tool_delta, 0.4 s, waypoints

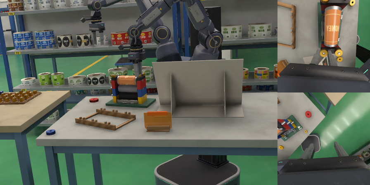R -267 243 2172, 0 100 0, -62 0 78, 70. L -31 386 1824, 1 100 0, 46 -1 89, 26. Base. Camera 565, -2 26 97, 100 8 0

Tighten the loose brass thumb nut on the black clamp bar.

R500500500500500500500 L500499500501500603475 B500500500
